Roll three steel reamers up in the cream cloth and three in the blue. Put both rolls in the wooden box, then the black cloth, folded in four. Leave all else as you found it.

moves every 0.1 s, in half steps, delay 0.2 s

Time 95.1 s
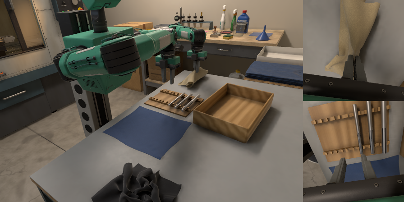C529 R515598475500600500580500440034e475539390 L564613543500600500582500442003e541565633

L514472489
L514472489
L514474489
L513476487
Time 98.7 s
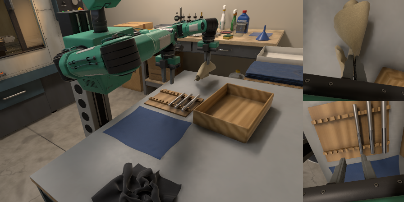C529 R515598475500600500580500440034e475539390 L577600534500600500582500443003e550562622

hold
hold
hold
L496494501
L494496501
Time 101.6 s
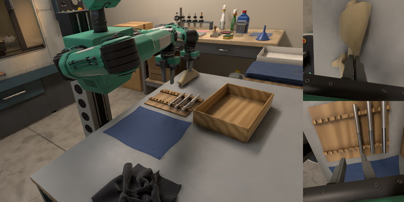C529 R515598475500600500580500440034e475539390 L552616552500600500582500442003e533565642

L477496514
L478496513
L482496510
L485496508
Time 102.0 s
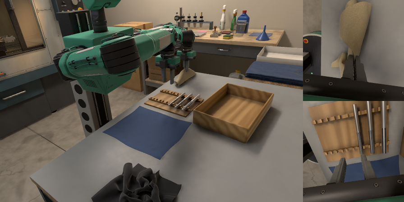C529 R515598475500600500580500440034e475539390 L548616554500600500582500443003e529565645

L489496505
L493496504
hold
hold
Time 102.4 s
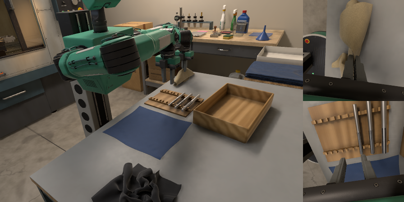C529 R515598475500600500580500440034e475539390 L546616556500600500582500443003e527565647

hold
hold
hold
hold
L496490499
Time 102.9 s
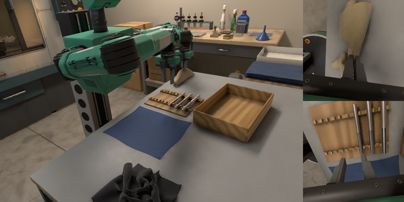C529 R515598475500600500580500440034e475539390 L546616556500600500582500443003e527565647

L496484499
L498478499
L498470499
L498464499
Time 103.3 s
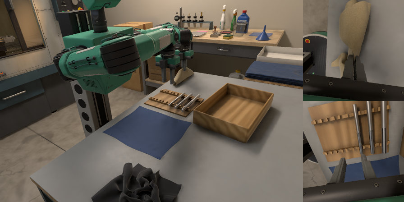C529 R515598475500600500580500440034e475539390 L546614556500600500582500443003e527565647

L500464498
L507466494
L512472489
L517484486
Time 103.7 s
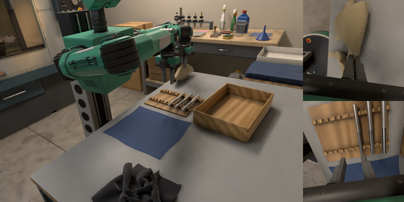C529 R515598475500600500580500440034e475539390 L546608555500600500582500442003e528564646

L521494483
L521502483
L519508483
L519512485
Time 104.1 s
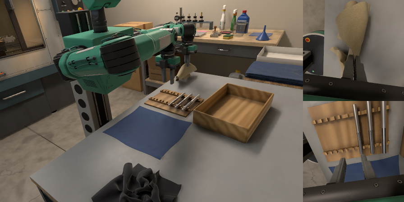C529 R516598475500600500580500440034e475539390 L551607552500600500582500442003e532564642

L517512486
L517512486e519500483
L519514483e519500483
L517512484e517500484
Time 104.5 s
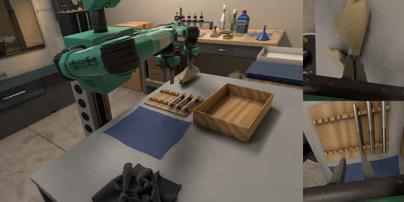C529 R515598475500600500580500440034e475539390 L556612549500600500582500443003e536565639

L517512486
L517512486
L515512486
L515510486
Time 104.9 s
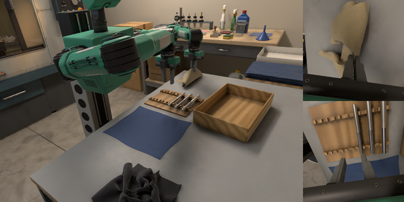C529 R515598475500600500580500440034e475539390 L561616546500600500582500443003e539566636

L514508489
L512508491
L510506491
L508508492
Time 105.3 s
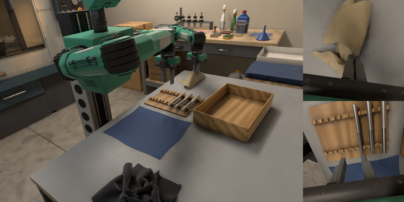C529 R515598475500600500580500440034e475539390 L564618543500600500582500442003e541567634

L506510492
L503514495
L500514498
L498510499
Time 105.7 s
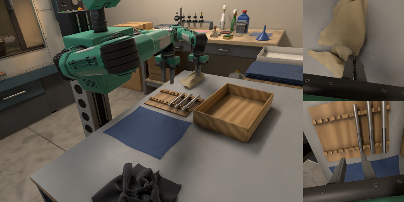C529 R515598475500600500580500440034e475539390 L566622542500600500582500443003e542568632

L500508498
hold
L498506500
L496504501
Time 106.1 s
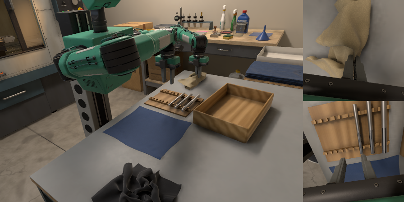C529 R515598474500600500580500440034e475539390 L566623542501600500582499443003e542568632

hold
hold
L498498500500500500500
hold
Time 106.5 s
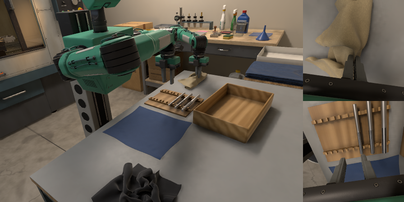C529 R515598474500600500580500440034e475539390 L566623542501600500582499443003e542568632

hold
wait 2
L498498499
hold
hold
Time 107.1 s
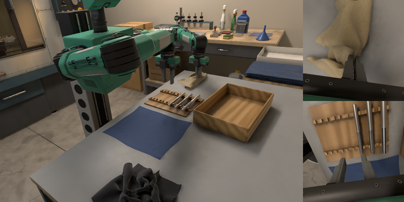C529 R515598475500600500580500440034e475539390 L566623542501600499582499443003e542568632

L498498500
hold
L498498499
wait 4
L496500501
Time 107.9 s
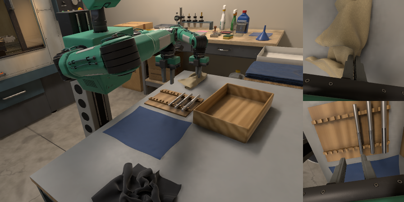C529 R515598475500600500580500440034e475539390 L566623542501600499582499443003e542568632

L494502501502500501510
L496500501502500501508
L498498500500500500512
L498494500
L496490499500500500508
L496484499
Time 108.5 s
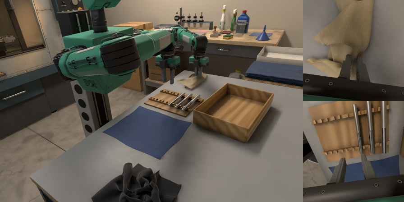C529 R515598475500600500580500440034e475539390 L566623542500600500582500443021e542568632

L498480500
L499474502
L497468505
L498464511
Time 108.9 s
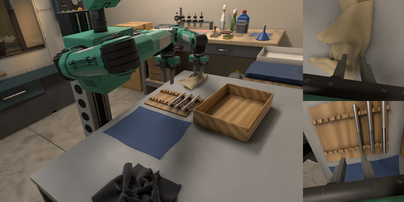C529 R515598475500600500580500440034e475539390 L566620542500600500582500443029e542567632

L500464516
L503462528
L504462542
L504462550
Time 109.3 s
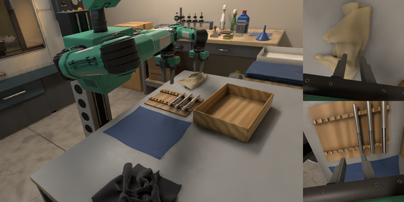C529 R515598474500600500580500440034e475539390 L566613545500600500582500442029e540566635

L505462554
L504464552
L505468546
L502474534
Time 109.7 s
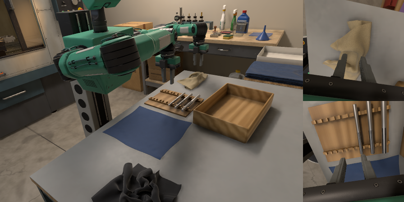C529 R515598475500600500580500440034e475539390 L568605556500600500582500443029e532564642

L501484520
L500492508
hold
hold
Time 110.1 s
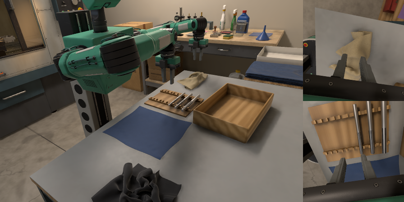C529 R515598475500600500580500440034e475539390 L569601563500600500582500443029e529564645

L494502499
L489508498
L483518496
L478526493
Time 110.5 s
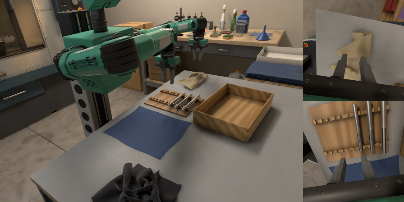C529 R515598475500600500580500440034e475539390 L568602563500600500582500443029e529564645

L471534492
L467540491500500500497
L468542493
L468542493
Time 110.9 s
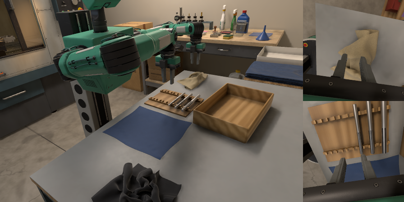C529 R515598475500600500580500440034e475539390 L563609561500600500582500442026e527565646

L470540493
L471538492
L478534493
L483532496
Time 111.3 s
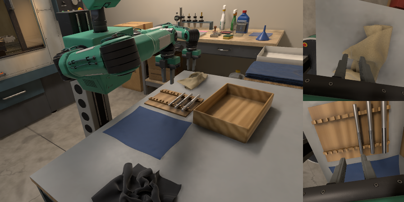C529 R515598475500600500580500440034e475539390 L556619560500600500582500443026e526566648

L489526498
L496518499
L498512499
L498506499
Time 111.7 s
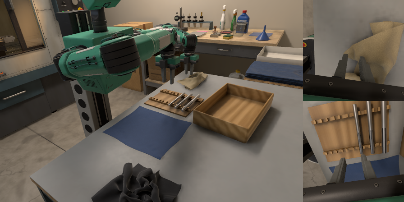C529 R515598475500600500580500440034e475539390 L554624559500600500582500443026e526567648

L498502499
hold
hold
hold
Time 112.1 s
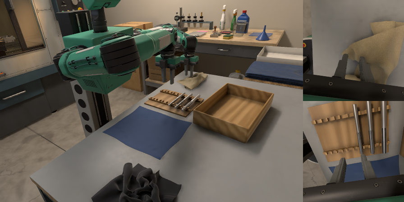C529 R515598475500600500580500440034e475539390 L554626559500600500582500443026e526567648

hold
L498500500
L496502501
L495506503
L495510503
L495512503
L495510503
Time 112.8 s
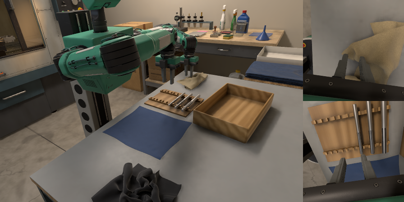C529 R515598475500600500580500440034e475539390 L554627560500600500582500443026e525567648

L495508503
hold
hold
L498500499500500500497
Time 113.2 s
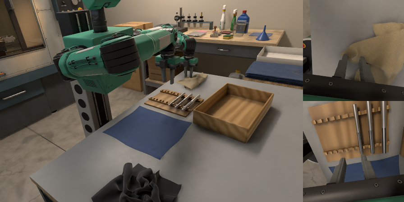C529 R515598475500600500580500440034e475539390 L553629560500600500582500443026e524567649

hold
hold
hold
hold
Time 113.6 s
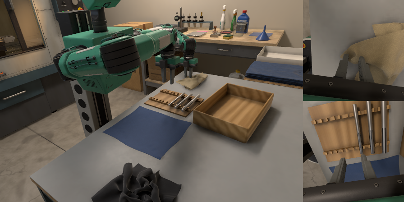C529 R515598475500600500580500440034e475539390 L553630560500600500582500443023e525567649

hold
L498500500
L498502500
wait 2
L498500499
L498502499502500500495
L501502498
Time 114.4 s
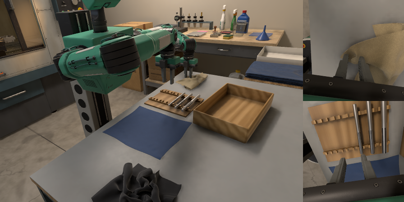C529 R515598475500600500580500440034e475539390 L553630560500600500582500443023e525567649

L503502495500500500490
L503502495500500500495
L501502498500500500497
L503502495500500500496
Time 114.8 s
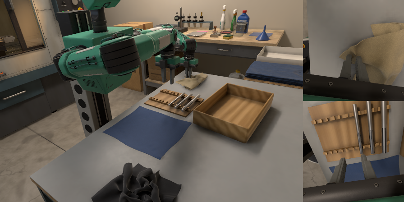C529 R515598475500600500580500440034e475539390 L554630560500600500582500443012e525567648

L503502495500500500495
L503500495
L503502497
hold
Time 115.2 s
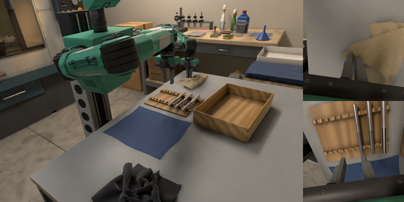C529 R515598475500600500580500440034e475539390 L555630559500600500582500443002e526568647

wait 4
L498498500
L500496500
L500490502
L501482504
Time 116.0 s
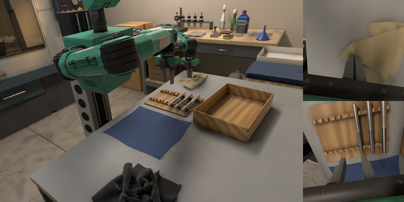C529 R515598475500600500580500440034e475539390 L556630559500600500582500443002e526568647

L502478508
L505478513
L507482519
L508486525
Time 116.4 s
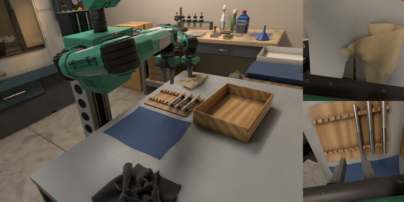C529 R515598475500600500580500440034e475539390 L557626561500600500582500443002e525567648

L509490529
L511492530
L512492532
L511494530
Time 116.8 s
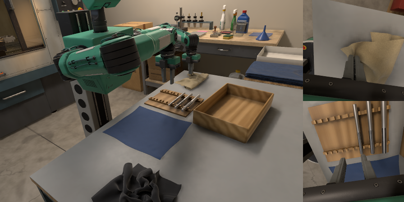C529 R515598475500600500580500440034e475539390 L559624567500600500582500443002e520565651

L510498526
L511500522
L511502520
L510504518
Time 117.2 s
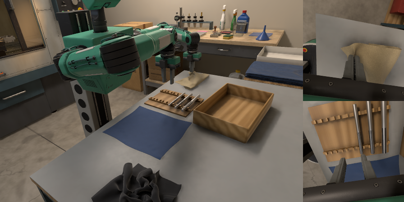C529 R515598475500600500580500440034e475539390 L562624573500600500582500443002e516564654

L510504516
L510502514
L506500509
L501498506
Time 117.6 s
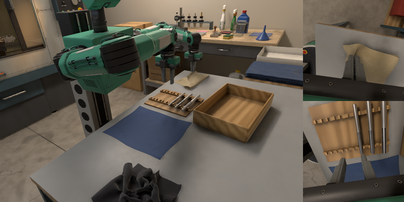C529 R515598475500600500580500440034e475539390 L565625576500600500582500443002e515564655

L500498502
hold
hold
hold
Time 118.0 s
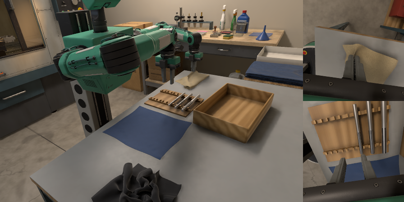C529 R515598475500600500580500440034e475539390 L565625577500600500582500443002e514564655

hold
hold
hold
hold
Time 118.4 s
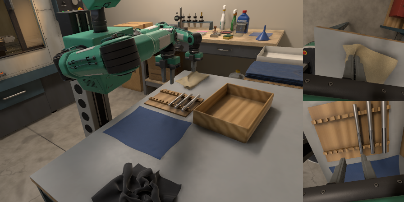C529 R515598475500600500580500440034e475539390 L565625577500600500582500443002e514564655

hold
hold
hold
hold
